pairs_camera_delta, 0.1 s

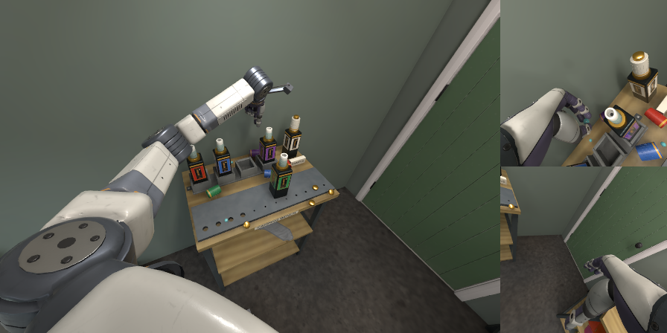R 587 271 256, 0 72 69, 53 -59 61, 96, tips 15 -12 123, 21 106 124, 4 106 125, -13 107 122, -28 104 102. L 33 -186 748, 1 72 69, 6 69 -72, 7, tips 15 -36 124, 24 -57 126, 6 -58 125, -10 -40 63, -21 -39 57. Base. Head 32 44. Camera 642, 0 -72 -69

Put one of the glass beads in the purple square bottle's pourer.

R: position x=+0 y=+0 z=+0 | L: position x=+40 y=-6 z=-4 rotation rx=+0.1 ry=+5.7 rz=+6.2 grip=-7 thumb thumb_x=+0 thumb_y=-3 thumb_z=+0 index index_x=-1 index_y=+1 index_z=-1 middle middle_x=+0 middle_y=+1 middle_z=+0 ring ring_x=+0 ring_y=+0 ring_z=+0 little little_x=+0 little_y=+0 little_z=+0 | base forward=+0 left=+0 turn_left=+0.0
